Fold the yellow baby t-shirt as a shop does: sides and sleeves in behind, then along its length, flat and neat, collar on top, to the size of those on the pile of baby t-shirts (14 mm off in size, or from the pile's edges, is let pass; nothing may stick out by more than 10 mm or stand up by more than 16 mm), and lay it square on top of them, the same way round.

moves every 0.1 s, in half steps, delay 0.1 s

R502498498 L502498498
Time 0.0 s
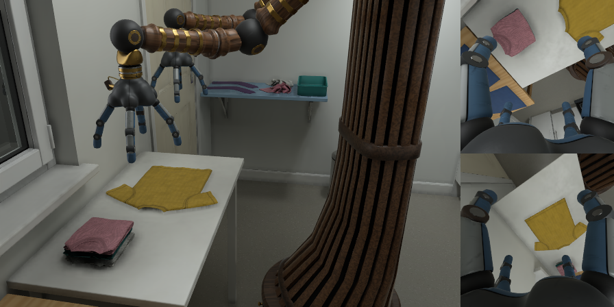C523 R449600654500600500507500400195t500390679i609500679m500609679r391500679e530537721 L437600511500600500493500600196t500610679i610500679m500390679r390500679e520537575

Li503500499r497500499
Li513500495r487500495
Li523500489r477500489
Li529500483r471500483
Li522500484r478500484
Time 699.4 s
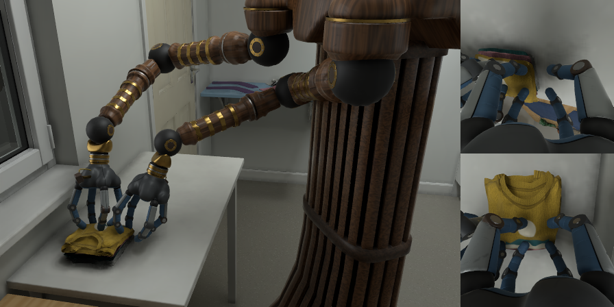C523 R400667513496593463444528578062t500459679i540500679m500540678r460500679e441561627 L429669506462588472577547543062t500540679i541499679m500459679r459500679e551576555

hold
R503484499m499503502 L501484498
R503468499 L503468499
R503460499m500503501 L503460499i501502501
R504460501r499500500 L503460499
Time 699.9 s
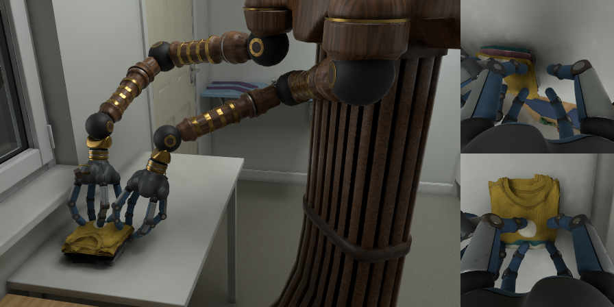C523 R400663513496593463444528578064t500459679i540500679m499543680r459501679e441560627 L430665506463588472577547543062t500540679i542501679m500459679r459500679e552574555

R502456501m501499499r500499499e503478510 L503458499i499499500
R504454499m501498499r501499499e502476507 L505456498
R504460499m500498499e502476507 L503456497i499498499e505490504
R504466501e502480507 L505458493e502498501
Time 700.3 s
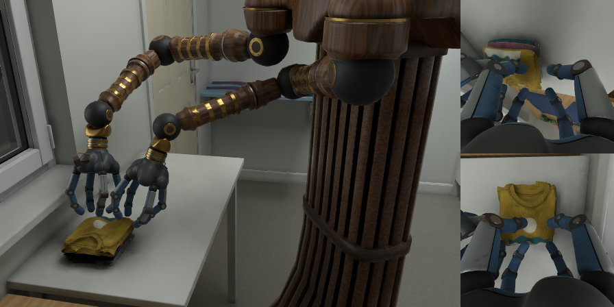C523 R400654513495593463444528578063t500459679i540500679m500542679r459500679e442554629 L430656506463588472577547543062t500540679i541501679m500459679r459500679e553569557

R504476499m500499500e502488505 L506462489505500498500e498504499
R506484500e502494505 L508464484510500495500e489510496
R507490498e502496505 L511468474513500494500e483512494
R507490498 L514470467515498494500e478500497
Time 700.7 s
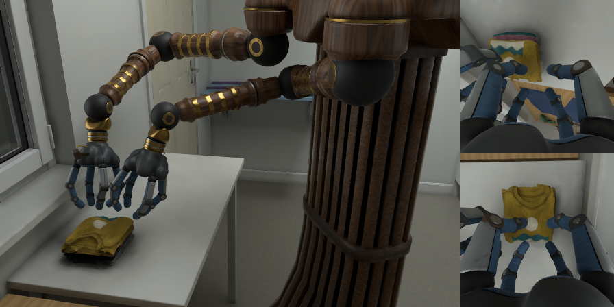C523 R401649514495593463444528578063t500459679i540500679m500541679r459500679e442551630 L431648504465590476578543545062t500540679i541500679m500459679r459500679e553570557

R509490499499500502500 L516472461515498494500e474502495
R511492499 L519472458515500494500e471510492
R511494499 L520474454515500494500e465504492
R511494499 L521478452515500494500e463506491
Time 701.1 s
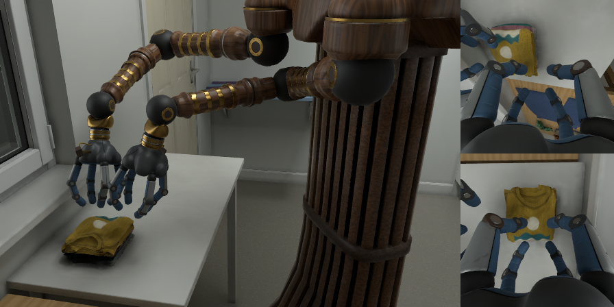C523 R402647514495593463444528578062t500459679i540500679m500541679r459500679e443550631 L434642496469594486580534550062t500540679i541500679m500459679r459500679e549571556

R509496499 L519482452513500494500e460518486
R509496499501500503500 L519486452513498494500e456508487
R511498499 L518488453513498494500e451494489
R511498499 L520488454511500493500e450502485
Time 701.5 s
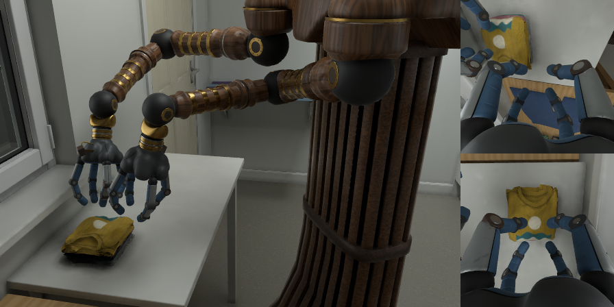C523 R404647514494593463443527578062t500459679i540500679m500541679r459500679e443549632 L438639486473596496580526554062t500540679i541500679m500459679r459500679e541573554

R509498499 L520490454511500491500e446510479
R507498498 L519490452511500491500e445514477
R510498497 L518492449511500491500e441508475
R510498497 L520492448511500491500e438496477
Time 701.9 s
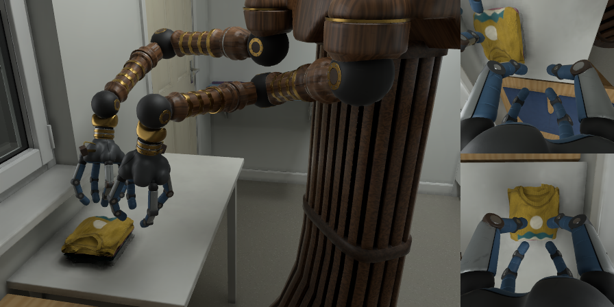C523 R405647514494593463444527578062t500459679i540500679m500541679r459500679e444549632 L442637476478598504582516555062t500540679i541500679m500459679r459500679e530574550

R509498499 L520492448511500493500e438494472
R509500499 L521494446511500493500e438508466
R510498497501502503500 L522496444511500491500e432500464
R510498497 L520496441511500491500e421464464
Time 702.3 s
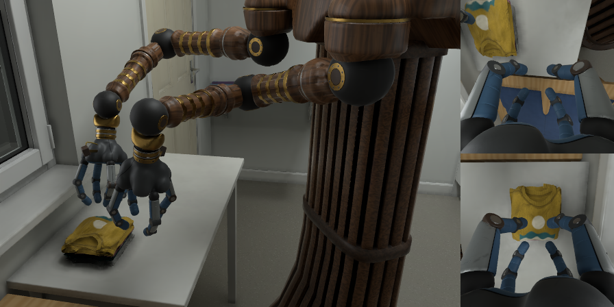C523 R407647514493593463444527578062t500459679i540500679m500541679r459500679e444549633 L447635465484598512583507556062t500540679i541500679m500459679r459500679e517574544

R509498499 L520496441511500491500e418442463
R507500498 L521498446509500493500e426438464
L514498467e455458476
R504498499 L506498489501500498500
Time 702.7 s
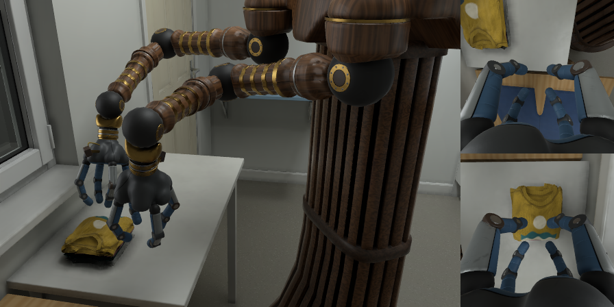C523 R408647513492593464444526579062t500459679i540500679m500541679r459500679e444549633 L450635453489597520583498556062t500540679i541500679m500459679r459500679e501564536

hold
hold
L503498499
hold
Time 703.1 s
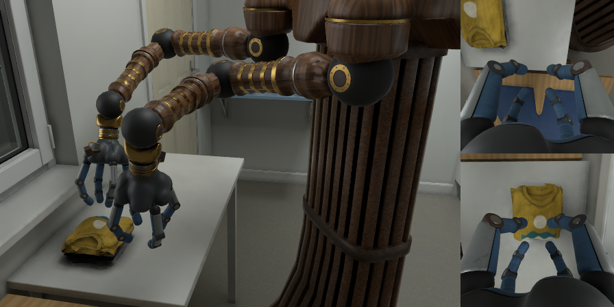C523 R408647514492593463444526578062t500459679i540500679m500541679r459500679e444549633 L451635453490598519583498556062t500540679i541500679m500459679r459500679e499562535

R502498494 L501500496
R502500494 L502500494
hold
hold
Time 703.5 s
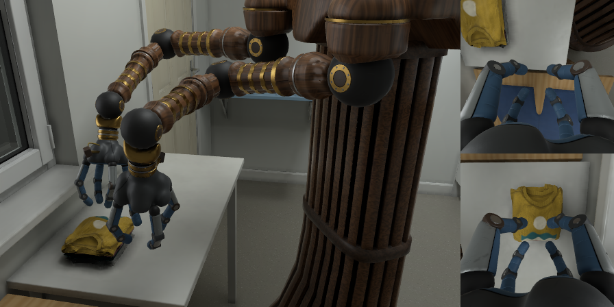C523 R408647513493593464444526579062t500459679i540500679m500541679r459500679e444549632 L451635452490598519583498556062t500540679i541500679m500459679r459500679e498562535

hold
R506498508506500500500
R506500519513500498500
R505502521516498497500
R504502520518498496500
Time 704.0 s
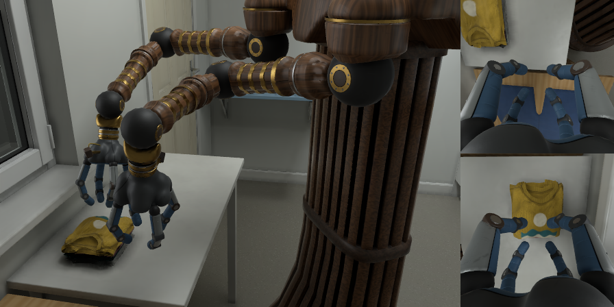C523 R408648515493594468444523580062t500459679i540500679m500541679r459500679e443547632 L451635453490598519583498556062t500540679i541500679m500459679r459500679e498562534

R504504518518500496500
R505506517518500498500
R506508515516500497500e481480470
R504510512516500497500e480484468
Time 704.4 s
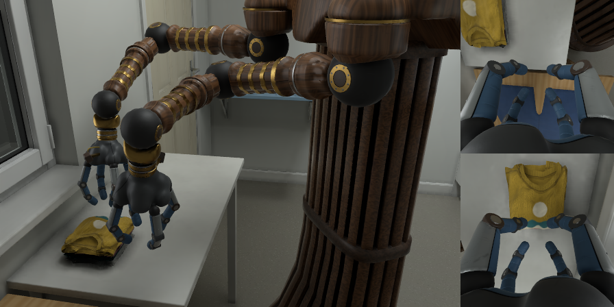C523 R409649520496598480444514582062t500459679i540500679m500541679r459500679e440543627 L451635453490598519583498556062t500540679i541500679m500459679r459500679e498562534

R503512510518498498500
R504512508518498498500
R502512505518500498500
R504516501516500497500
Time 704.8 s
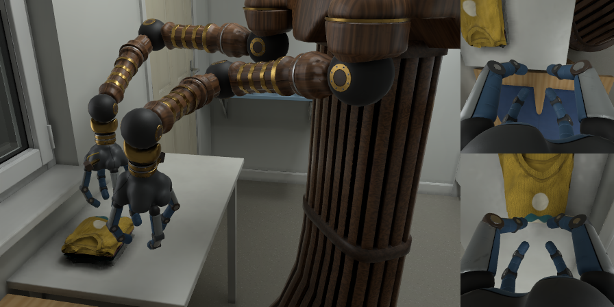C523 R409652523498600492443505582062t500459679i540500679m500541679r459500679e435539620 L451635453490598519583498556062t500540679i541500679m500459679r459500679e498562535

R504522499510500497500
R502530501
R504536501e495522490
R504536501
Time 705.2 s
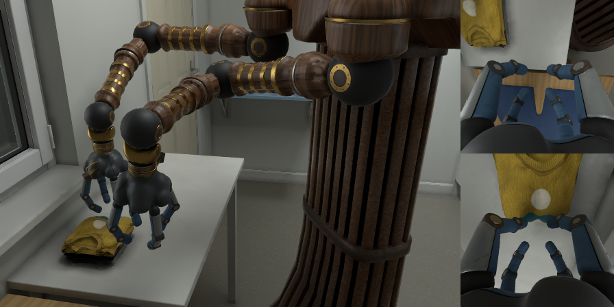C523 R409657524500600500444500583062t500459679i540500679m500541679r459500679e432542615 L451635452490598519583498556062t500540679i541500679m500459679r459500679e499562535

R503530499
R502526501
R502524501
R504522501
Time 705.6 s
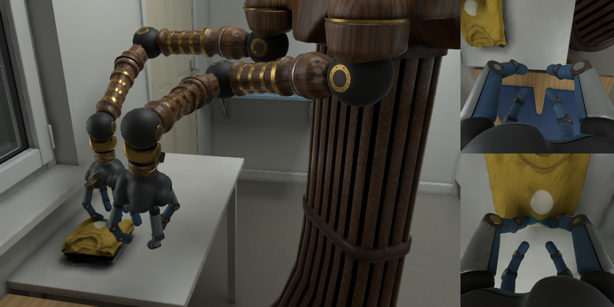C523 R409665524500600500443500582062t500459679i540500679m500541679r459500679e432546614 L451635453490598519583498556062t500540679i541500679m500459679r459500679e498562535

R504520501
R502518501
R502514501i501500500
R502512501
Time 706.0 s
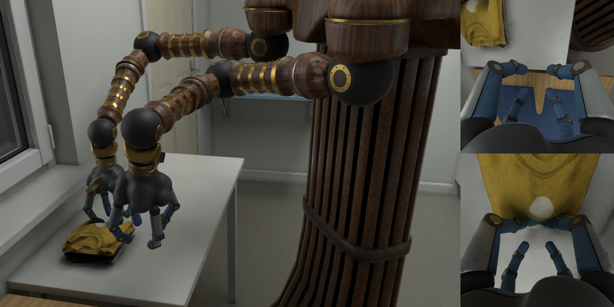C523 R409669525500600499443501582062t500460679i540500678m500541679r459500679e432549614 L451635453490598519583498556062t500540679i541500679m500459679r459500679e498562535

R504508501502500501500i502500501
Ri503500501e496500492
Ri503500502
Rt500498501i504500502
